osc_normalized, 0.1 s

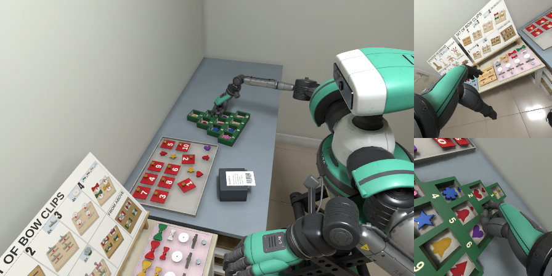R 463 -615 32, -13 0 -99, 99 4 -13, 0, tips 32 78 95, 29 110 122, 5 40 64, -10 37 59, -22 38 55. L 365 379 360, -1 0 -100, -100 1 1, 96, tips 15 12 123, 21 -106 124, 4 -106 125, -13 -107 122, -28 -104 102. Base. Camera 446 653 928, 6 -76 -64, -100 -8 0

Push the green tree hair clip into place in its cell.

[0.000, 0.000, 0.000, 0.000, 0.000, 0.000, 1.00, 0.000, 0.000, 0.000, 0.000, 0.000, 0.000, 0.000, 0.000, 0.000, 0.000, 0.000, 0.000, 0.000, 0.000, 0.000, 0.000, 0.000, 0.000, 0.000, 0.000, 0.000, -1.00, 0.000, 0.000, 0.000, 0.000, 0.000, 0.000, 0.000, 0.000, 0.000, 0.000, 0.000, 0.000, 0.000, 0.000, 0.000, 0.000, 0.000, 0.000]
